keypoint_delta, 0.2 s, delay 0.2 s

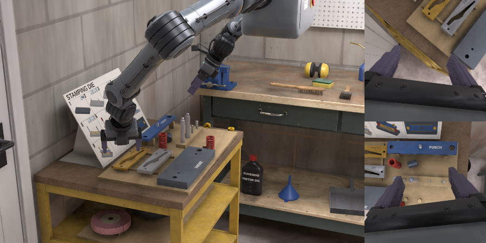R 41 646 2179, -56 82 8, 15 0 99, 89. L -197 690 1667, -9 82 57, 99 0 15, 94. Base. Camera 1710, 0 34 94, 100 1 0

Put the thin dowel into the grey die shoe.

R501586499508498561490497441 L500500500 B500500500
